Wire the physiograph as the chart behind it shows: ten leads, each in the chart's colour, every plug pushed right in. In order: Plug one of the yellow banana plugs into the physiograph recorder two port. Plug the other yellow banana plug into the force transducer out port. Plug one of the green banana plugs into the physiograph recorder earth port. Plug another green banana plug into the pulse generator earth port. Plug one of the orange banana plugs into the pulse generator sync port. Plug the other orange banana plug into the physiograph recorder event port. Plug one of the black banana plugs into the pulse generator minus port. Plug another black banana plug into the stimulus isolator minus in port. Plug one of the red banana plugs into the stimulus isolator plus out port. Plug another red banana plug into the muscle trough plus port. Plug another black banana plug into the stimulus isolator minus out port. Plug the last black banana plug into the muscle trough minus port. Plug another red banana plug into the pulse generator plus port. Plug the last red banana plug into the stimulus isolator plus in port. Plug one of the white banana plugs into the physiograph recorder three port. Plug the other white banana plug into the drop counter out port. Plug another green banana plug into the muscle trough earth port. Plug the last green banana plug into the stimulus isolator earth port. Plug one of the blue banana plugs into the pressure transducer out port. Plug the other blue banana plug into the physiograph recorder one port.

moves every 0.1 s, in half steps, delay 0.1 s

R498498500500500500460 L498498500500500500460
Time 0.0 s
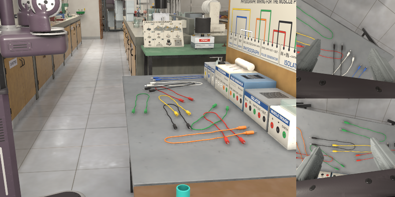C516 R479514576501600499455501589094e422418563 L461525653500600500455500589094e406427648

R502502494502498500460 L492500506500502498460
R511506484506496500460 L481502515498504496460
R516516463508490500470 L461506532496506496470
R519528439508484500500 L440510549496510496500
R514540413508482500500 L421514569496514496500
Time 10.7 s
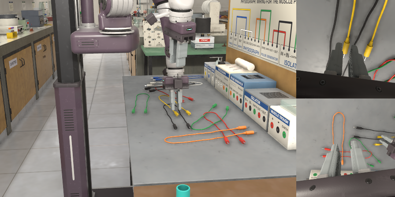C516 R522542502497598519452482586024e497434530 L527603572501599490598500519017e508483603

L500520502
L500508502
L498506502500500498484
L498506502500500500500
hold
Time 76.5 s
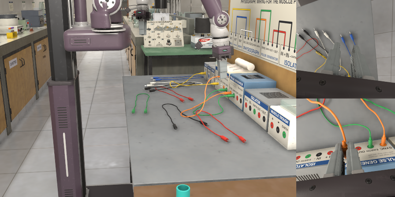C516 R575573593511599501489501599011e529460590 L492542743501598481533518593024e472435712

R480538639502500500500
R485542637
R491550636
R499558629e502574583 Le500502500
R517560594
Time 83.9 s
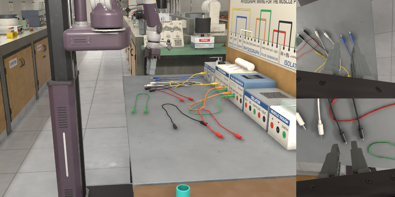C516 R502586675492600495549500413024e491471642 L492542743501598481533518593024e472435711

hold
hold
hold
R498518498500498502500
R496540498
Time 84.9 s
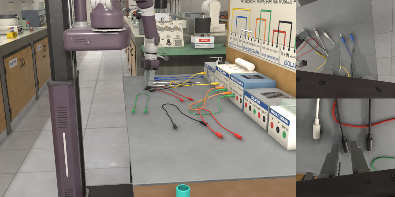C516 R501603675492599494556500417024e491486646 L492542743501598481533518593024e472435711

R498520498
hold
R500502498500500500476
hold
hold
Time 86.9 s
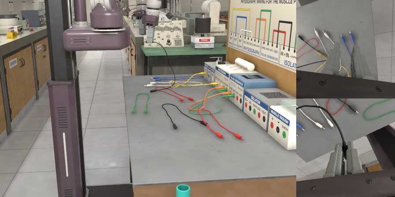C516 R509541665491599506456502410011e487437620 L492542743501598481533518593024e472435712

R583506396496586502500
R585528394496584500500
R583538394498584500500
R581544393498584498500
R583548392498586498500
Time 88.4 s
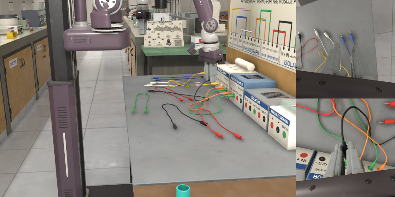C516 R570581589509599506456499590011e531463583 L492542743501598481533518593024e472435712

R576578459498564498500
R560566484498542498500
R541548496498522498500
R524528500
R510512501
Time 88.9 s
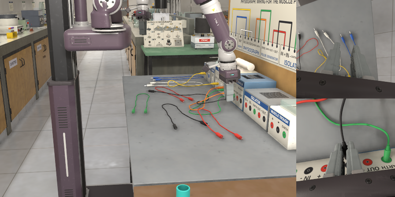C516 R585597584510599501489500599011e539482581 L492542743501598481533518593024e472435712

hold
hold
R500500498
hold
hold
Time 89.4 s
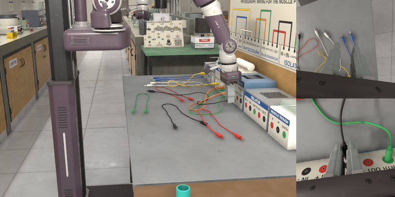C516 R585597584511599501489500599011e539483581 L492542743501598481533518593024e472435712

hold
hold
hold
R500500498500500498500
R504500498
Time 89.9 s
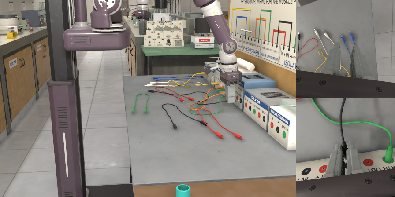C516 R585597584511599501489500599011e539483581 L492542743501598481533518593024e472435712

R508500499500500498500
R512500501
R514500501
R516498502
R520498502
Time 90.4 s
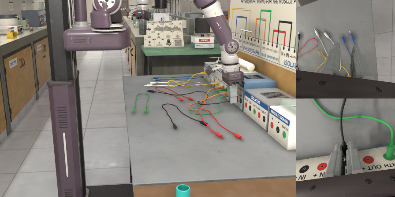C516 R588597584511599501490500599011e539485581 L492542743501598481533518593024e472435712

R522498502500500496500
R520498502
R522498502
R522498502
R520498502
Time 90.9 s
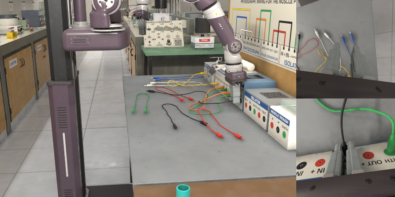C516 R591597584512599501490500599011e540487582 L492542743501598481533518593024e472435712

hold
R514498501
R508498501
R500498500
hold
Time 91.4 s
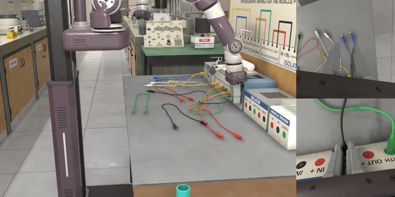C516 R591597584512599501490500599011e540487582 L492542743501598481533518593024e472435712

R500498500
hold
hold
R498498500500500500500
hold
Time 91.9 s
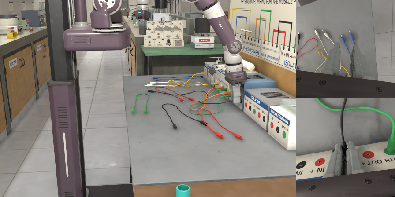C516 R591597584512599501490500599011e540486582 L492542743501598481533518593024e472435712

hold
hold
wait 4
R498498498500500500513
hold
R498498500502500500500
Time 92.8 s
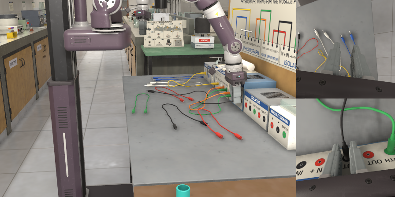C516 R591597584512599501490501599024e540486582 L492542743501598481533518593024e472435712

hold
R498496498
R496486498500500498500
R490472501
R475452512
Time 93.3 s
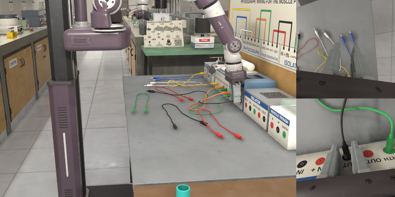C516 R590595585513599501490500599024e539483582 L492542743501598481533518593024e472435712

R455444526500496498500
R433452548500486498500
R417470568500470500500
R410484578499444506500
R408490579501422510500
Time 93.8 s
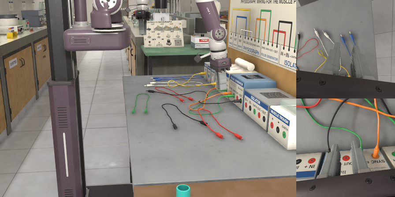C516 R573585599513599504468500595024e532467590 L492542743501598481533518593024e472435712

R408494579503414510500
R408496581503410510500
R408496579503412508500
R406498579505412509500
R404500579505410509500
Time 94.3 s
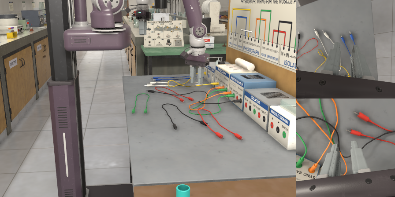C516 R549584620499600510410495543024e523463603 L492542743501598481533518593024e472435712

R406500579507412507500
R406500577508412505500
R404502577508412503500
R406502577510412503500
R406504577510412501500
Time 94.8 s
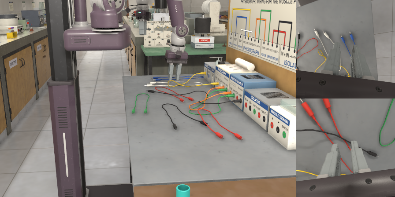C516 R525585641488599509406492466024e511464618 L492542743501598481533518593024e472435712

R410504574512410499500
R424502563512418497500
R443500545512436497500
R465500527510460497500
R483500512506480499500
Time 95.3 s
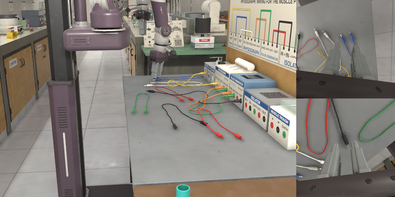C516 R508586656486599509445499417024e499466627 L492542743501598481533518593024e472435712

hold
hold
R500500500
R496518504498496498500
R491538505497492494500
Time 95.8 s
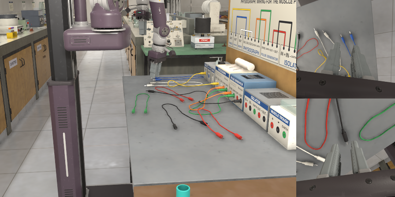C516 R508587657486599508448500414024e499467628 L492542743501598481533518593024e472435712

R487556507497490492500
R487566509497490492500
R491562505499492494500
R496552502
R498534500
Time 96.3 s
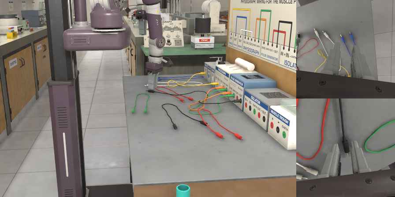C516 R505604659490599505454500411024e497481635 L492542743501598481533518593024e472435712

R498520498
hold
R498502498500498500476
hold
hold
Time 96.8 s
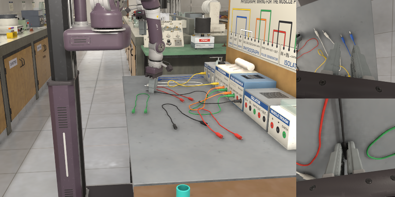C516 R505606659490599505455500411011e498484635 L492542743501598481533518593024e472435712

hold
R500498498
R503488492496500502500
R508472485491502505500
R517446473491512505500
R526424462496524504500
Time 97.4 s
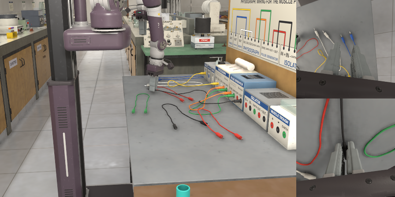C516 R507600656488599501452495412011e500478633 L492542743501598481533518593024e472435712

R535408447496544502500
R545402432496562500500
R554414417494570499500
R561432408494572501500
R568448400496572502500
